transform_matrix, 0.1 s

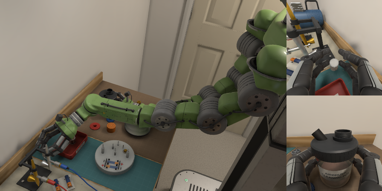R 679 45 51, 99 -4 -12, -4 -100 0, 73, tips 18 -44 146, 18 45 147, -18 46 146, -18 -44 146. L 747 437 69, 40 80 -44, 90 -45 0, 19, tips 18 18 147, 18 -17 146, -18 -19 148, -18 20 148. Base. Camera 264 901 828, 20 -77 -60, -93 -34 12
right matrix: 0.121 -0.038 0.992 0.679 -0.002 -0.999 -0.038 0.045 0.993 0.003 -0.120 0.051; gripper: 0.073; thumb: 0.018 -0.044 0.146; index: 0.018 0.045 0.147; middle: -0.018 0.046 0.146; ring: -0.018 -0.044 0.146
left matrix: 0.193 0.895 0.401 0.747 0.398 -0.445 0.802 0.437 0.897 0.005 -0.443 0.069; gripper: 0.019; thumb: 0.018 0.018 0.147; index: 0.018 -0.017 0.146; middle: -0.018 -0.019 0.148; ring: -0.018 0.020 0.148
base: 0.000 0.000 0.000

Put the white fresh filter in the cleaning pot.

right matrix: 0.123 -0.037 0.992 0.678 -0.004 -0.999 -0.037 0.046 0.992 0.001 -0.123 0.050; gripper: 0.058; thumb: 0.018 -0.014 0.141; index: 0.019 -0.001 0.133; middle: -0.017 0.000 0.133; ring: -0.017 0.001 0.132
left matrix: 0.193 0.896 0.399 0.735 0.396 -0.443 0.804 0.404 0.898 0.003 -0.441 0.107; index: 0.018 -0.018 0.147; middle: -0.018 -0.016 0.147; ring: -0.018 0.016 0.146
